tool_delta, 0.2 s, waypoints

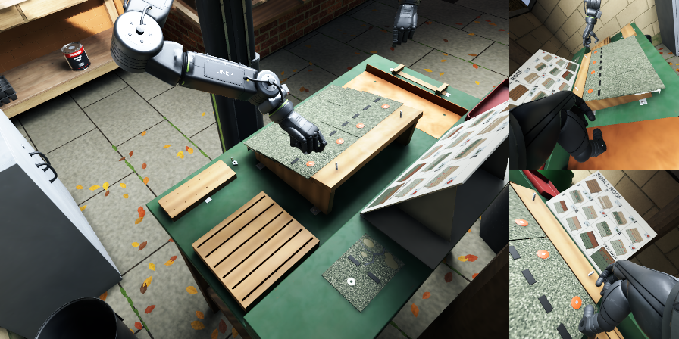R 90 647 604, 13 98 -15, 83 -19 -53, 22, tips 13 15 90, 14 63 91, 5 36 62, -8 34 55, -18 33 49. L 405 605 1013, 0 100 0, 33 0 94, 8, tips 14 -25 90, 15 -54 92, 5 -36 62, -9 -34 55, -18 -33 50. Base. Camera 1625, -6 76 65, 100 8 0

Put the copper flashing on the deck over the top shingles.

R500500492500500500501t500500500i500500500m500500499r500499501l500500500 L500500500500500499501t500500500i501500500m500500500r500499499l500500500 B500500500
